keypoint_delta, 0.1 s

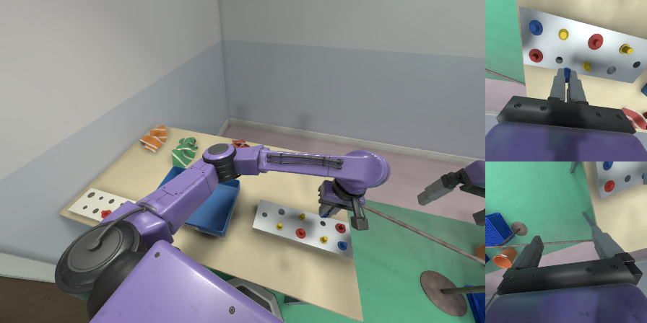R 485 351 170, 0 100 0, -88 0 47, 94. L 257 478 220, -1 100 1, -96 -1 28, 11. Base. Head 28 48. Camera 1389, 0 74 67, 100 0 0

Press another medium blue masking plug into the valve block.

R499499500 L515510494512501495492500501 B500500500
